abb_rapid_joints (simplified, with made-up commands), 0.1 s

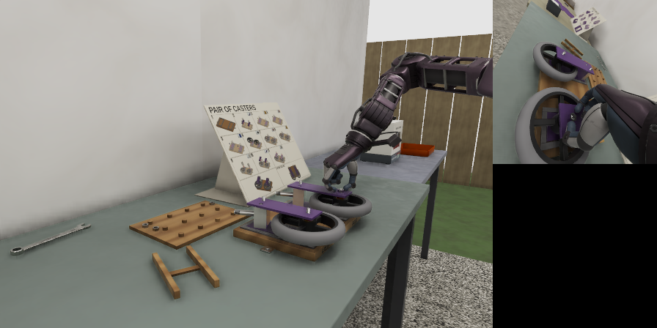R joints 105 48 -127 127 46 -39 61, 437 -88 74, 0 0 -100, 77 64 0, 10, tips 15 23 91, 14 56 91, 6 37 62, -8 34 55, -18 33 50. Torso joints 640. Base. Camera 371 726 307, 34 -92 -21, -94 -35 1
MoveAbsJ [105.0,48.2,-127.1,126.7,46.4,-38.6,61.1], v10, fine, tool0;
g_MoveTo 10.4;
Set_thumb [14.5,23.1,90.6];
Set_index [14.4,55.6,91.3];
Set_middle [5.7,36.5,61.8];
Set_ring [-8.3,34.1,55.1];
Set_little [-18.1,32.8,49.9];
Set_torso [640.0];
Set_base [0.0,0.0,0.0];

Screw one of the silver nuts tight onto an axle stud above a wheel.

MoveAbsJ [104.9,47.9,-126.9,126.7,46.4,-38.9,61.4], v20, fine, tool0;
g_MoveTo 3.1;
Set_thumb [14.5,28.0,90.6];
Set_index [15.4,50.7,91.3];
Set_middle [5.7,37.3,61.1];
Set_little [-17.6,32.9,49.4];
Set_base [0.0,-0.1,0.0];
